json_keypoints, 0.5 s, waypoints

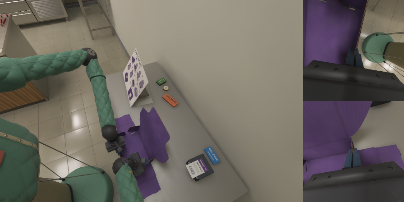R 613 -124 877, 68 1 -73, 1 -100 -1, 2. L 473 6 846, 2 -31 -95, -100 -1 -2, 3. Base. Camera 528 -328 1814, 25 53 -81, 91 -41 2
{"right": {"points": [531.7, -125.6, 964.9, 613.1, -112.9, 877.0, 613.4, -134.9, 876.8]}, "left": {"points": [469.9, 43.4, 959.4, 461.5, 5.7, 845.3, 484.1, 5.9, 845.8]}, "base": [0.0, 0.0, 0.000]}

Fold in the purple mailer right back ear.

{"right": {"points": [486.4, -126.2, 913.9, 590.8, -114.9, 854.9, 591.0, -134.9, 854.9]}, "left": {"points": [470.6, 43.6, 960.1, 463.6, 6.0, 845.9, 483.6, 6.2, 846.4]}, "base": [0.1, 0.1, 0.001]}
